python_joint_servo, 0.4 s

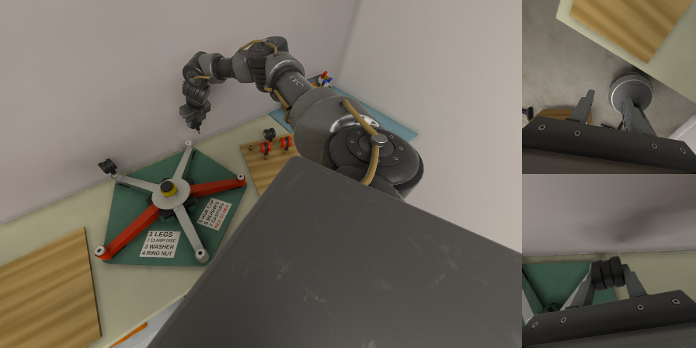R joints 87 46 -103 62 -50 -9 118, 708 -500 172, 46 -10 -88, -21 -98 0, 45. L joints 104 48 -115 131 -73 -3 -16, 399 310 203, 0 0 -100, -12 -99 0, 51. Torso joints 841. Base. Head -57 52. Camera 91 -63 710, 33 -52 -79, -84 -54 0
right.servo_j([1.512, 0.806, -1.801, 1.085, -0.877, -0.155, 2.065])
right.gripper.move(0.045)
left.servo_j([1.814, 0.840, -2.012, 2.289, -1.275, -0.045, -0.281])
left.gripper.move(0.051)
torso.move(0.841)
base.move(0.000, 0.000, 0.000)
head.move(-0.998, 0.907)

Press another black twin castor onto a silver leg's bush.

right.servo_j([1.450, 0.625, -1.800, 0.823, -0.821, -0.059, 1.962])
right.gripper.move(0.033)
left.servo_j([1.817, 0.837, -2.012, 2.295, -1.276, -0.046, -0.272])
